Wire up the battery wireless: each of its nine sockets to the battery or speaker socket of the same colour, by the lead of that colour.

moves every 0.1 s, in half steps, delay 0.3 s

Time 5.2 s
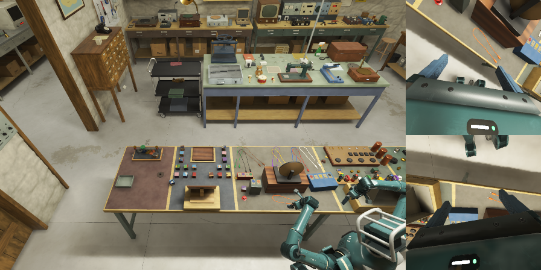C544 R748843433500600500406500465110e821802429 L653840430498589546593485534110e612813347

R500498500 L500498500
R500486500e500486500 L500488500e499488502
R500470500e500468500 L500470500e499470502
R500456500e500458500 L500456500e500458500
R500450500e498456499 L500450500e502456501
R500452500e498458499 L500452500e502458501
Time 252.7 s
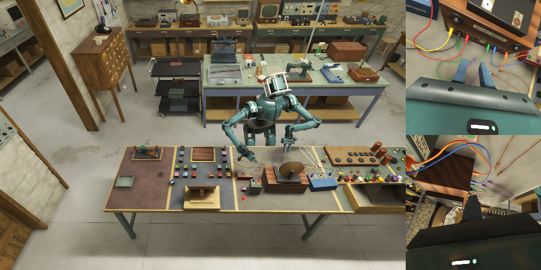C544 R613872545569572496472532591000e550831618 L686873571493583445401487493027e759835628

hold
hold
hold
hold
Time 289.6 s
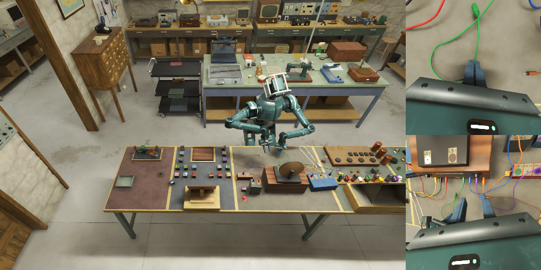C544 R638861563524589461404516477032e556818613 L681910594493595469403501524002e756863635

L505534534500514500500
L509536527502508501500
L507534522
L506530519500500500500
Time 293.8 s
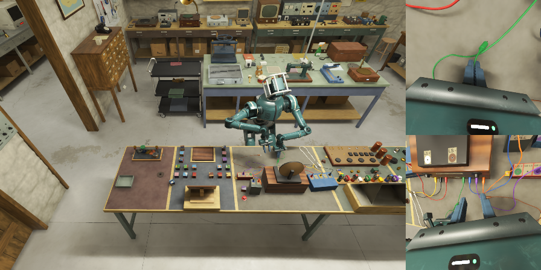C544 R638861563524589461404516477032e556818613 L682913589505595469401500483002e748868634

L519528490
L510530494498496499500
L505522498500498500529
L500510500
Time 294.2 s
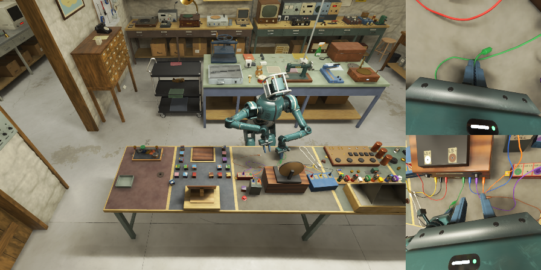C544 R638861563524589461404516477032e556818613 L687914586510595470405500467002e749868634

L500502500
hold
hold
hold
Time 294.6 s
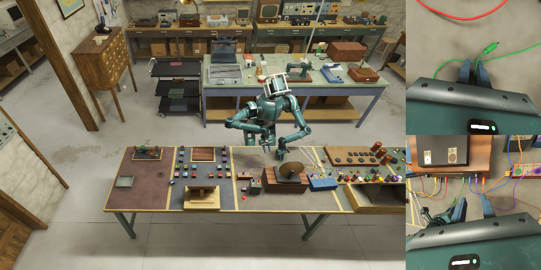C544 R638861563524589461404516477032e556818613 L689919585510595471406500466021e750869635

hold
hold
R502502501 L500478500
R506506501502502501500 L504454500
R525520508504508502500 L527436496
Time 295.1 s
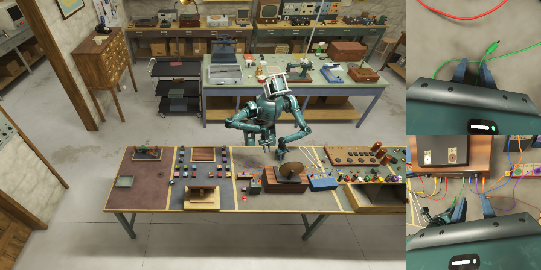C544 R638861563524589461404516477032e556818613 L689919585510595471406500466031e750869635

R547536518504516505500e546486463 L556430488
R572554526507522508500e577488443 L584434481
R588564530507526508500e602496434 L602444477
R593572533507526508500 L607448477
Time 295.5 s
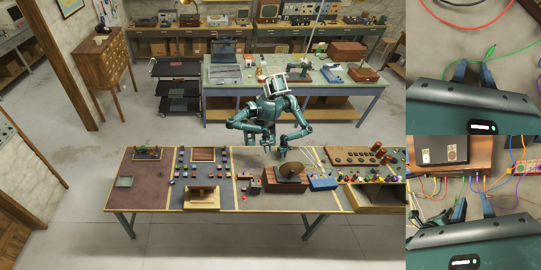C544 R642864564522590461403515481032e558818611 L692908584510595470406500466031e752866634

R595572534505524507500 L610448476
R595570534504524509500 L610448476
R594570535504526509500 L610448476
R592572535503528508500 L607450477
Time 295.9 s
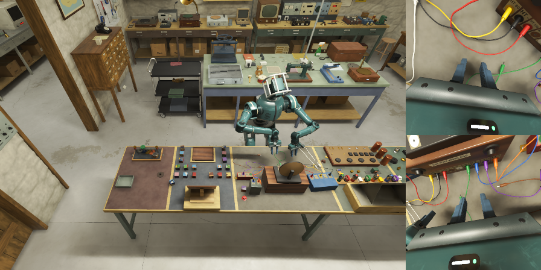C544 R661879570509593463400510500032e578817598 L714895579510595470406499466031e766858639

R584570530503528508500 L600454477
R555568515502518505500 L583462483
R521560499501506503500e537526503 L561472487
R501544494500502500500e512520502 L536480492
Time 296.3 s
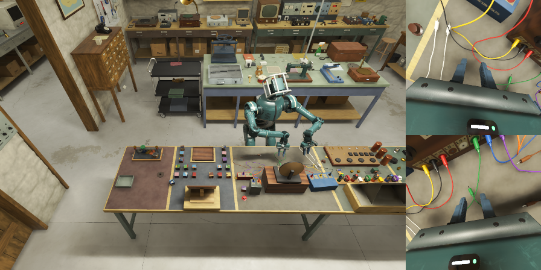C544 R681894578495594466402502521032e607825590 L738884574510595471406499466031e778850646

R498524495e502514501 L519488494
R499510497 L508496497
hold
hold
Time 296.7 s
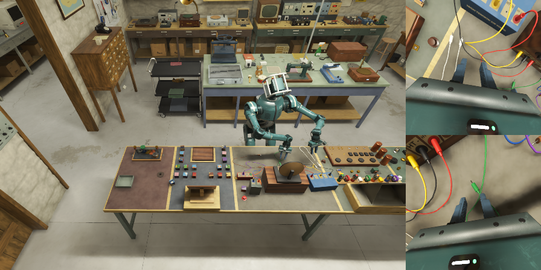C544 R686906578490594467404500527032e620832591 L750878571510595471406499466031e782846650

hold
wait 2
R499504497500494500497
R496508495500486500495
R493514492497476501500
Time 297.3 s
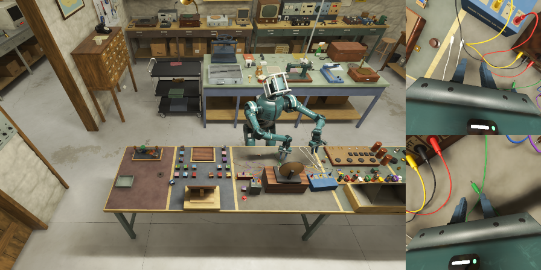C544 R686906578491594467404500527032e619833591 L751878571510595470406500466031e782845650

R491518486497470501496
R489522486497468501500
R490522488498466499500
R492524489498470499500
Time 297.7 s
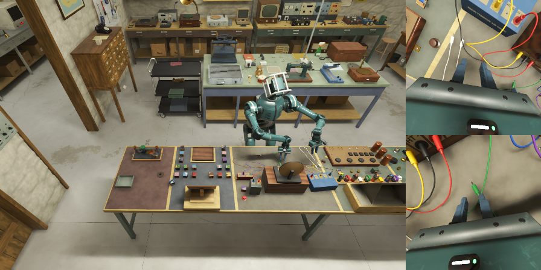C544 R685908577494594465401500517027e617833591 L751878571510595470406500466031e782845650

R493526487497478501500
R496526491497488501500
R498526495498496499497
R501520498501500498497
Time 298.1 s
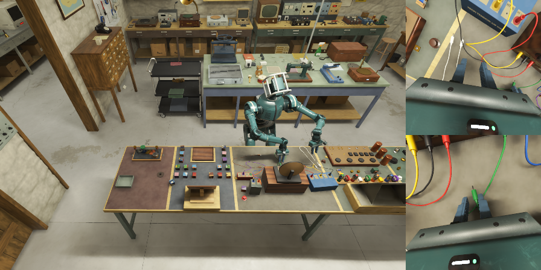C544 R683913574503593463400500493023e612834590 L751878571510595470406500466031e782845650

R501512498500500500500
R502506501
hold
hold
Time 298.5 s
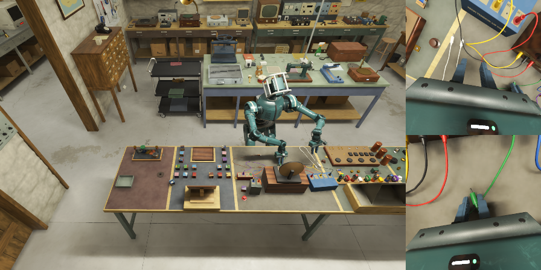C544 R683918572505593463401500487020e611837591 L751878571510595470406500466031e782845650

R500500500500500500480
hold
hold
hold
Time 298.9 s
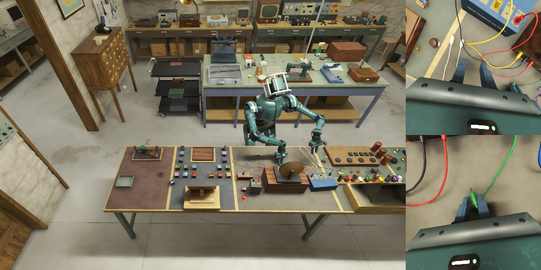C544 R683919572505593462401500487020e612838591 L751878571510595470406500466031e782845650

hold
hold
R499476502
R496450507501502498500e488466496
R487424525506514489500e463456497
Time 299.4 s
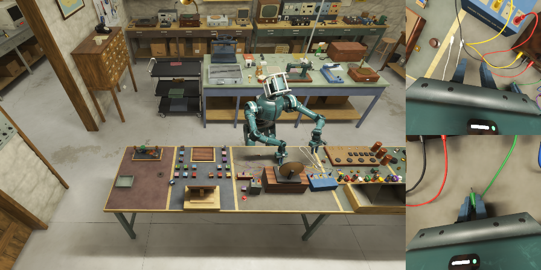C544 R683919572505593462401500487012e612838591 L751878571510595470406500466031e782845650

R474412545510528480500e440460498
R459412558513538471500e419466508 Le500498500
R448418561516546465500
R438430549518550462500
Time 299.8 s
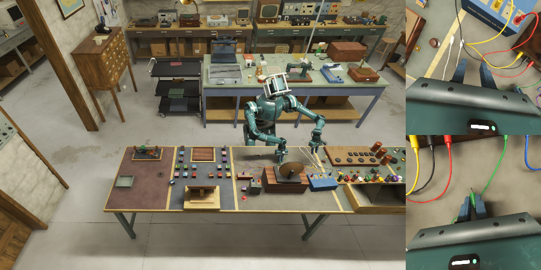C544 R682909575507593464400504491012e608832590 L751878571510595471406500466031e782846650

R430440536519552463500
R422452520519550463500
R415460508518550462500
R408470495518552462500e366508593
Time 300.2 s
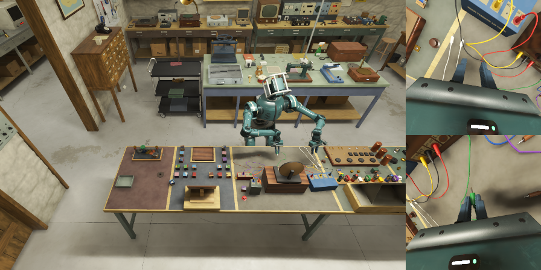C544 R671891587520593469407528525012e587826594 L751878571510595470406500466031e782845650

R403478483518552462500
R398486470518550462500
R394492461517550464500
R394496452515550463500
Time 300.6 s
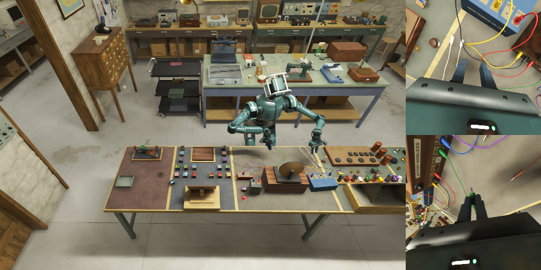C544 R652882589535589471435545561012e558828610 L751878571510595470406500466031e782845650

R401500448515550463500
R406502442517550464500e471504582
R413506437517550464500
R426508430516550461500
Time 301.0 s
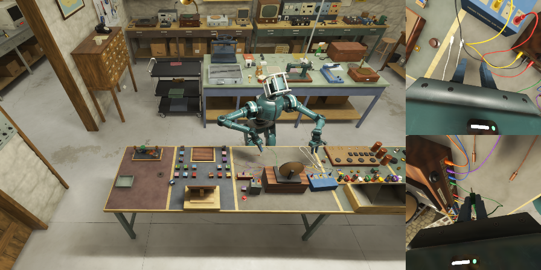C544 R630880581548581466477549584012e539829637 L750878571510595470406500466031e782845650

R438510425515550463500 L500500500
R449516420517550464500
R461518414517550464500
R474524407517550464500
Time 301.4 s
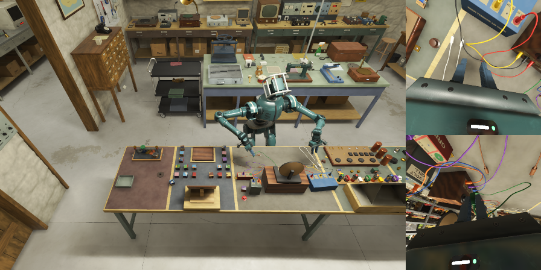C544 R611881568555570455524538589012e534830650 L751878571510595470406500466031e782845650

R486530405513546466500
R502540427509530478500e524510440
R512546455506514489500e521506450
R512536477502506496500
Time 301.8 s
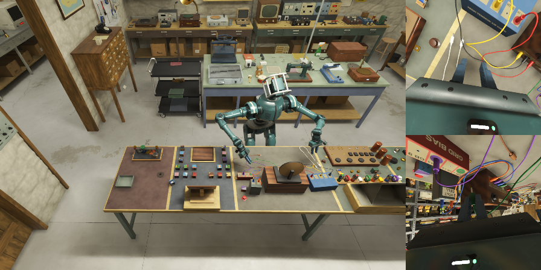C544 R602885549554561443564514576012e536831643 L751878571510595470406500466031e782846650

R508520488
R504508497
R503504499
hold
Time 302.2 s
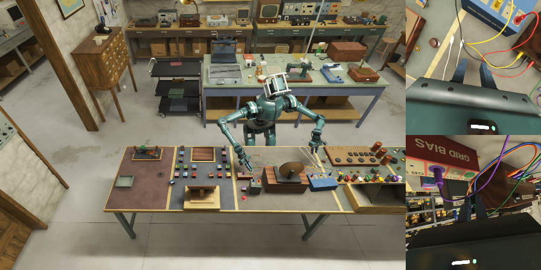C544 R603893537552558437576502565012e541833632 L751879571510595471406500466031e782845650

hold
hold
R501510503
R501520503501500498500
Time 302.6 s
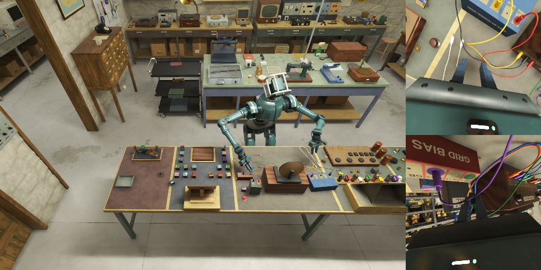C544 R604895536552558437576502565012e541834631 L751878571510595470406500466031e782845650

R499524502
R500522500
R500518500
R500516500
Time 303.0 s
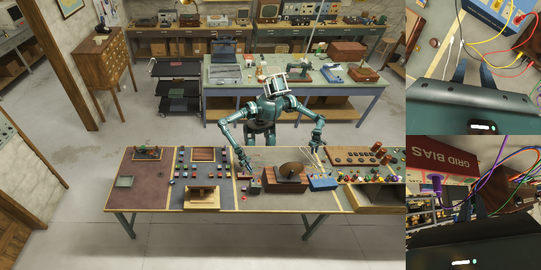C544 R604897537553558438576502565012e542834631 L751878571510595470406500466031e782845650

R500512500
R500510500
R500508500
hold
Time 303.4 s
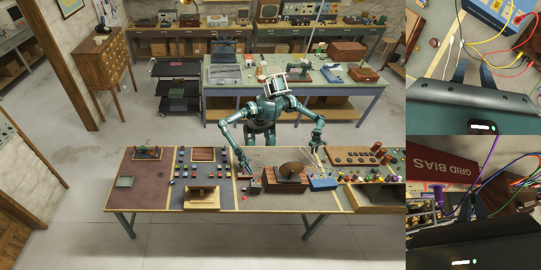C544 R604901537553558437576502565012e542836630 L751878571510595470406500466031e782845650

hold
R502510501
R502518501
R500522500
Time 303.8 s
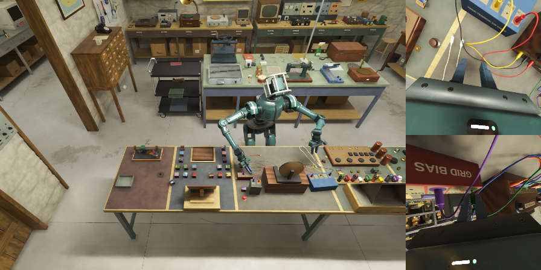C544 R604902537553558437576502565012e543837630 L751878571510595470406500466031e782845650

R500526500
R500532500
R502532501
R500534500
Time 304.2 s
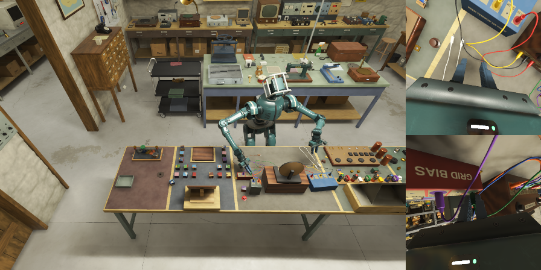C544 R604904537553557437576502565012e543838630 L751878572510595470406500466031e782845650

R500532500
R499524502
R499514502
R500506500
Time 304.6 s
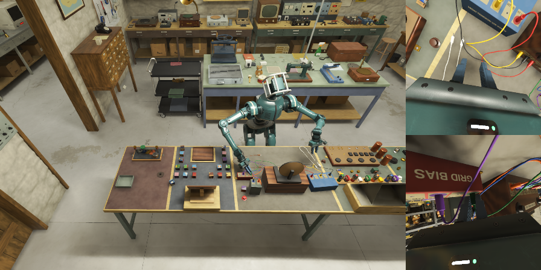C544 R604904537553555436576502565012e543839630 L751878572510595470406499466031e782845650

R502500501
hold
hold
hold
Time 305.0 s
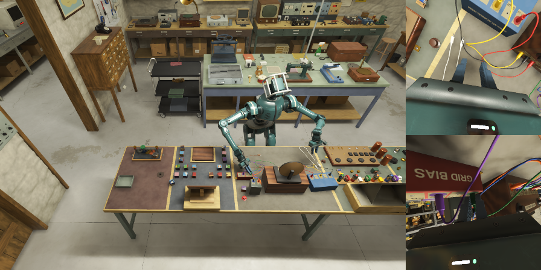C544 R604904536553557437576502565012e543838629 L751878571510595470406500466031e782845650

hold
R499498502503500499511
hold
hold
hold
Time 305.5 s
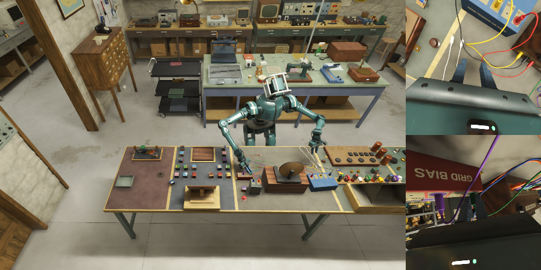C544 R604904536552558437576502565012e543837629 L751878571510595470406500466031e782845650

R495492506
R483478520
R466458539
R453438557
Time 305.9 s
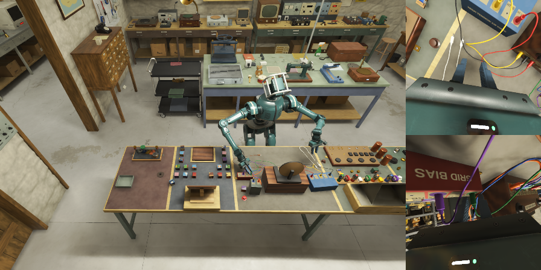C544 R604904537553558438576501565023e543837629 L751878571510595470406500466031e782845650

R452432563495492504500
R459440566489480517500
R479462557483470525500
R500486538479462532500
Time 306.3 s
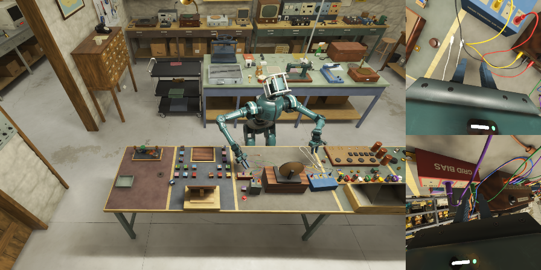C544 R595893547553558438576502565023e537833640 L751878571510595470406500466031e782845650

R514502525475456535500
R518508523473454535500
R520510526474454534500
R520508526474454534500
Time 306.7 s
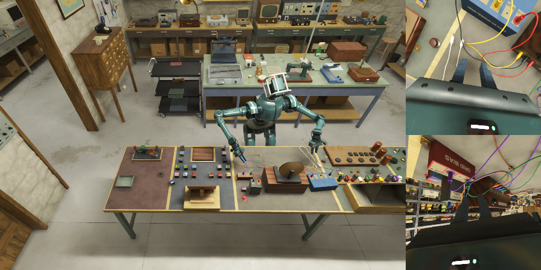C544 R592887557555561443555525580023e533829654 L751878571510595470406500466031e782845650

R519510528473452531509
R519510528473452531500
R519508528473452531500e498506504
R521508529472452528500e498506504
